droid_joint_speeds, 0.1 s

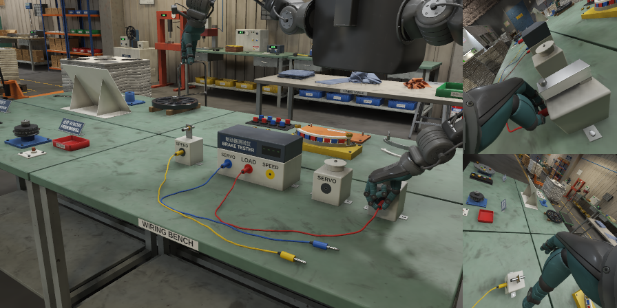R joints -4 122 1 126 -85 96 -28, 367 -459 392, 9 3 -100, -42 -91 -6, 96, tips 15 -12 123, 21 106 124, 4 106 125, -13 107 122. L joints 36 87 -97 129 71 -14 -35, 219 252 57, -4 -3 -100, -34 94 -1, 7, tips 12 -37 124, 24 -60 126, 5 -58 126, -10 -43 56. Torso joints 464. Base. Camera 1195 766 536, -61 -72 -32, -77 64 1

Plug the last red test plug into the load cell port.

[-0.01, 0.00, 0.01, 0.00, 0.00, 0.00, 0.00, 0.00, 0.000, 0.000, 0.000, 0.000, 0.000, 0.000, 0.000, 0.000, 0.000, 0.000, 0.000, 0.000, -0.02, 0.04, -0.01, 0.03, -0.04, 0.02, 0.02, 1.00, 0.000, 0.000, 0.000, -0.005, 0.012, -0.016, -0.002, 0.003, -0.013, 0.000, 0.000, 0.000, 0.000, 0.000, 0.000, 0.00]
